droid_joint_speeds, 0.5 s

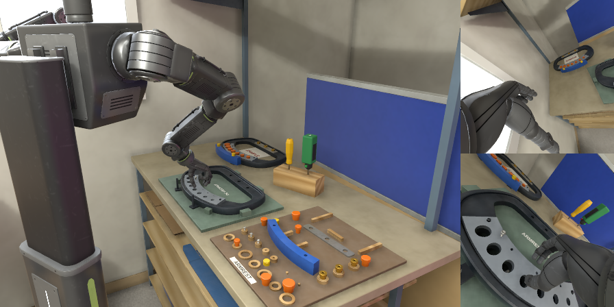R joints 70 6 -129 89 37 -77 142, 437 -35 57, 0 0 -100, 87 -50 -1, 29, tips 13 19 105, 20 60 105, 5 60 105, -9 34 55, -18 33 50. L joints -66 79 94 128 86 -81 27, 383 402 488, 0 0 -100, -100 0 0, 81, tips 13 10 103, 18 -89 104, 3 -90 105, -11 -90 102, -24 -88 86. Torso joints 891. Base. Camera -530 -805 609, 79 52 -33, 54 -84 -2

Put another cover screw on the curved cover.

[-0.02, -0.03, -0.04, -0.06, 0.00, 0.04, 0.02, 0.64, 0.000, 0.000, 0.000, 0.000, 0.000, 0.000, 0.000, 0.000, 0.000, 0.000, 0.000, 0.000, 0.000, 0.000, 0.000, 0.00, 0.00, 0.00, 0.00, 0.00, 0.00, 0.00, 0.00, 0.000, 0.000, 0.000, 0.000, 0.000, 0.000, 0.000, 0.000, 0.000, 0.000, 0.000, 0.000, 0.000, 0.000, 0.000, -0.001, 0.000, 0.000, 0.000]
